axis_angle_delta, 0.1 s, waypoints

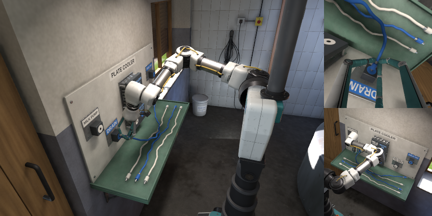R 604 33 134, 29 0 -96, -2 100 0, 4, tips 0 -13 198, 3 4 198, -1 6 195. Base. Camera 99 709 782, 35 -79 -50, -92 -38 -4

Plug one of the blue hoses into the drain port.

position: 0.4 0.0 0.0; rotation: 0.41 -0.15 -0.90 0.1; gripper: 7.1; thumb: 0.0 4.2 -2.2; index: -4.9 -3.0 -3.7; middle: 4.0 -2.9 -2.9
base: 0.0 0.0 0.0
